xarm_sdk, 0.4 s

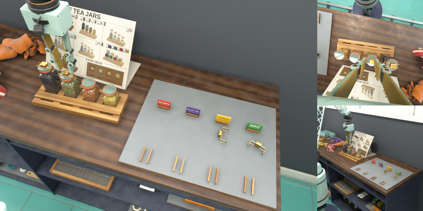R 617 162 1016, 0 0 -100, -5 100 0, 36. Base. Camera 50 -351 1656, 60 15 -78, 29 -96 4
arm.set_servo_cartesian([617.5, 161.8, 1016.4, 179.9, 0.0, -177.1])
arm.set_gripper_position(173)
base.move(0.0, 0.0, 0.0)

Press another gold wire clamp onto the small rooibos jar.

arm.set_servo_cartesian([616.7, 75.2, 1014.3, 182.9, -3.8, -169.5])
